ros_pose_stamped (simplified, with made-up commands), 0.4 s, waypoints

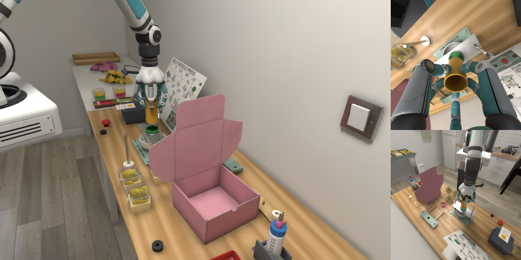R 560 124 209, 0 0 -100, 95 -30 0, 41, tips 0 -28 146, 27 -9 146, 17 23 146, -17 23 146, -27 -9 146. Base. Camera 1 -688 606, 62 63 -46, 72 -69 3
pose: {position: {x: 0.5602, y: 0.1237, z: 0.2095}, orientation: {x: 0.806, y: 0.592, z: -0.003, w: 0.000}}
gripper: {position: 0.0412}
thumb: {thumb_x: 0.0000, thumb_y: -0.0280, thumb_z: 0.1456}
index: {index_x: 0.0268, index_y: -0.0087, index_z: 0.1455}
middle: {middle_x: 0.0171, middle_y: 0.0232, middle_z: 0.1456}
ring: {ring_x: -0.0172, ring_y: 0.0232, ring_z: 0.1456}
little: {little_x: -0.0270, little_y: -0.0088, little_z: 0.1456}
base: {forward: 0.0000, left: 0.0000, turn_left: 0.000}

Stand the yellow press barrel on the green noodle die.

pose: {position: {x: 0.5593, y: 0.1263, z: 0.1835}, orientation: {x: 0.804, y: 0.595, z: -0.001, w: -0.001}}
gripper: {position: 0.0266}
thumb: {thumb_x: 0.0000, thumb_y: -0.0186, thumb_z: 0.1416}
index: {index_x: 0.0136, index_y: -0.0042, index_z: 0.1395}
middle: {middle_x: 0.0089, middle_y: 0.0118, middle_z: 0.1395}
ring: {ring_x: -0.0089, ring_y: 0.0117, ring_z: 0.1395}
little: {little_x: -0.0136, little_y: -0.0042, little_z: 0.1397}
base: {forward: -0.0001, left: 0.0004, turn_left: 0.000}
